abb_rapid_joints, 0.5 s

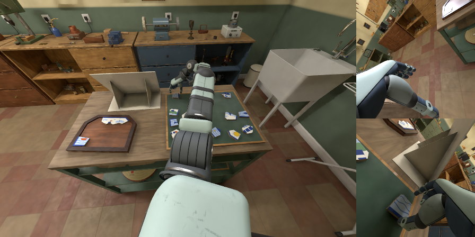R joints 170 79 -73 36 -63 -56 -44, 263 -712 53, 0 0 -100, 97 24 0, 39, tips 13 4 104, 13 75 105, 5 36 62, -8 34 55. L joints 169 71 47 99 80 -29 -88, 423 376 275, 1 0 -100, -87 50 -1, 81, tips 13 10 103, 18 -89 104, 3 -90 105, -11 -90 102. Torso joints 678. Base. Head -75 50. Camera 71 -74 568, 17 -62 -77, -96 -26 0
T_ROB_R: MoveAbsJ [169.9,78.7,-73.0,35.7,-63.0,-55.8,-43.6], vmax, fine, tool0;
T_ROB_R: g_MoveTo 39.1;
T_ROB_R: Set_thumb [12.6,3.8,104.3];
T_ROB_R: Set_index [12.6,74.6,105.2];
T_ROB_R: Set_middle [5.4,36.5,62.2];
T_ROB_R: Set_ring [-8.3,33.9,55.4];
T_ROB_L: MoveAbsJ [168.8,71.0,46.8,99.4,80.2,-29.1,-88.4], vmax, fine, tool0;
T_ROB_L: g_MoveTo 80.6;
T_ROB_L: Set_thumb [12.6,10.3,103.3];
T_ROB_L: Set_index [17.7,-89.0,104.3];
T_ROB_L: Set_middle [3.4,-89.5,105.3];
T_ROB_L: Set_ring [-10.6,-90.1,102.1];
Set_torso [678.4];
Set_base [0.0,0.0,0.0];
Set_head [-74.6,50.3];

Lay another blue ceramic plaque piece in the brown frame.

T_ROB_R: MoveAbsJ [161.1,83.0,-63.7,32.1,-61.7,-56.1,-45.6], vmax, fine, tool0;
T_ROB_R: g_MoveTo 38.2;
T_ROB_R: Set_thumb [12.6,4.1,104.3];
T_ROB_R: Set_index [12.7,74.2,105.2];
T_ROB_R: Set_middle [5.4,36.5,62.3];
T_ROB_R: Set_ring [-8.3,33.9,55.5];
T_ROB_L: MoveAbsJ [168.7,71.5,46.7,99.9,80.1,-28.8,-88.3], vmax, fine, tool0;
Set_torso [681.1];
